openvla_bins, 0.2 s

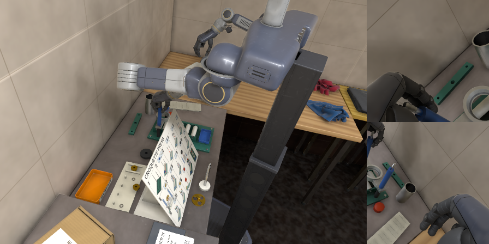R 108 -381 1409, -10 77 63, -97 7 -24, 27, tips 15 26 124, 24 68 126, 6 68 125, -10 40 66, -22 39 60. L -115 -60 1245, -15 74 66, 91 36 -21, 10, tips 14 -34 123, 24 -58 125, 6 -59 124, -10 -43 56, -22 -42 51. Base. Camera 1744, 10 -77 -63

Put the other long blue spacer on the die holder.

128 128 127 128 128 128 66 128 129 128 128 128 128 128 127 128 128 128 128 128 128 128 128 128 128 128 128 128 24 127 140 132 130 120 131 128 122 130 128 128 128 128 128 128 128 128 128
